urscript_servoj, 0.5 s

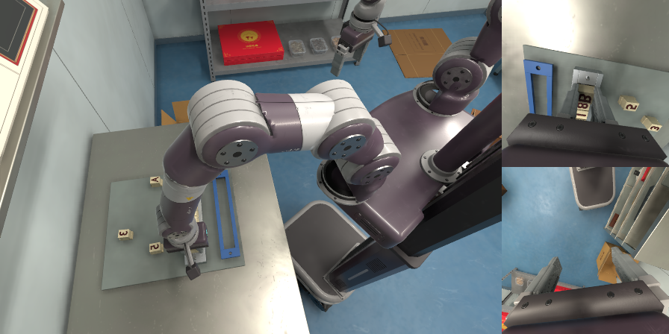R joints -11 -2 23 124 0 35 11, 322 -135 230, 0 0 -100, 0 100 0, 94. L joints 66 39 24 99 0 19 -97, 212 536 59, 0 0 -100, 51 86 0, 27. Torso joints 797. Base. Camera -24 551 806, 38 -34 -86, -64 -76 1
servoj([-0.1961, -0.0415, 0.4079, 2.1629, 0.0002, 0.6132, 0.1957]) # right
rq_move(0) # right
servoj([1.1593, 0.6757, 0.4104, 1.7213, 0.0021, 0.3338, -1.6978]) # left
rq_move(182) # left
set_torso([0.797])
set_base([0.000, 0.000, 0.0000])

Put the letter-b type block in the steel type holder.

servoj([-0.1968, -0.0411, 0.4078, 2.1625, -0.0003, 0.6135, 0.1971]) # right
servoj([1.1611, 0.7066, 0.4206, 1.7027, 0.0035, 0.3083, -1.7005]) # left
rq_move(255) # left
set_base([0.000, 0.000, -0.0001])
